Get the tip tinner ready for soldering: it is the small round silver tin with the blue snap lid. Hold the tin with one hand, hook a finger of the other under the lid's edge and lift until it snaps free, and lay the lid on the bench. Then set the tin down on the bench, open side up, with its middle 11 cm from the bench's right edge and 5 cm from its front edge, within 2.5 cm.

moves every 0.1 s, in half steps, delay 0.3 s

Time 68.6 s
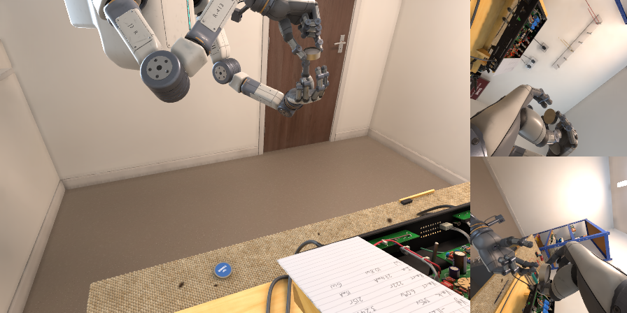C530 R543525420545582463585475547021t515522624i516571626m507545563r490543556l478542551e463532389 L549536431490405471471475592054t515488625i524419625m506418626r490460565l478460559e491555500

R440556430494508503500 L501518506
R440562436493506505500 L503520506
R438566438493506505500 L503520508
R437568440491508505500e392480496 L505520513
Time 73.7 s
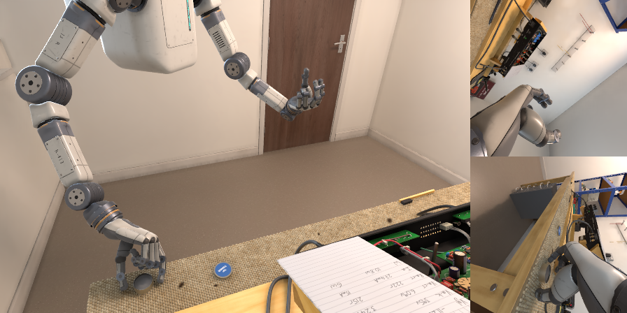C530 R447627342514571431598500520039t515509624i515583625m507544573r490541563l478540556e391540403 L557551457490405471471475592054t515488625i524419625m506418626r490460566l479461560e500552509

R497434514r500499501
R496432520l500500501
R496444518
R497462514l500499501
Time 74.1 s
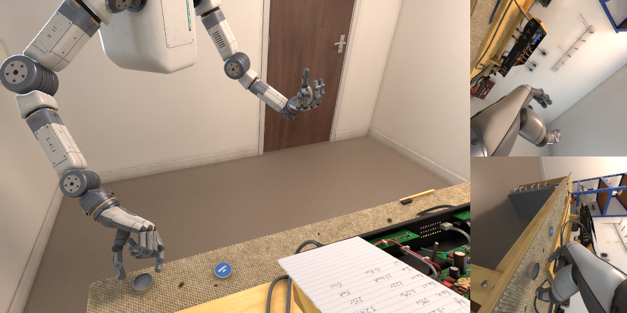C530 R447617343514571431598500520038t515511624i515583625m507544574r490541565l479540558e384534403 L557551457490405471471475592054t515488625i524419625m506418626r490460566l479461560e500552509

R499480506
R500494502
hold
hold
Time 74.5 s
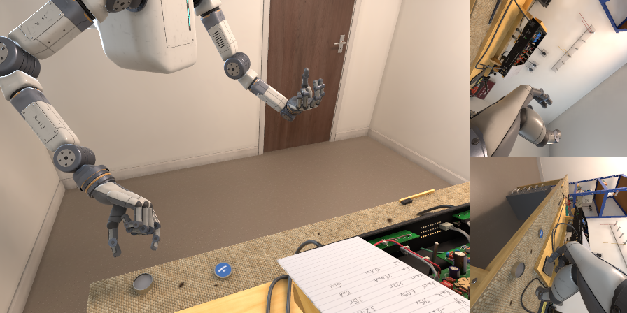C530 R446606347514571431598500520037t515511624i515583625m507544574r490540566l478539559e376525404 L557551457490405471471475592054t515488625i524419625m506418626r490460566l479461560e501552509

R500500500
hold
R502500500
hold
